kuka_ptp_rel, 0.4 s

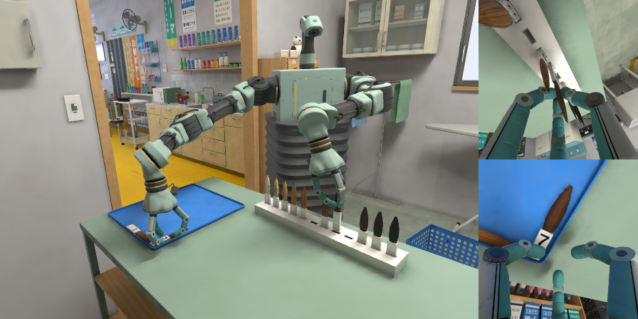R joints 57 56 -52 51 105 -98 -19, 534 -567 29, 10 8 -99, 78 62 12, 44, tips 0 -30 133, 25 15 132, -26 15 133. L joints 89 -13 -98 58 110 -111 54, 579 -84 128, 26 25 -93, -61 79 4, 5, tips 0 12 147, 9 -5 146, -9 -5 146. Torso joints 435. Base. Camera 1293 -414 487, -95 8 -29, 10 99 -3

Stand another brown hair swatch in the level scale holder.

R: PTP_REL {A1 -0.02, A2 -0.86, A3 0.13, A4 -1.61, A5 -0.47, A6 0.48, A7 -1.58}
R: GRIP(44.1)
L: PTP_REL {A1 -0.68, A2 -0.43, A3 -0.72, A4 -0.31, A5 -1.64, A6 0.72, A7 0.87}
L: GRIP(0.0)
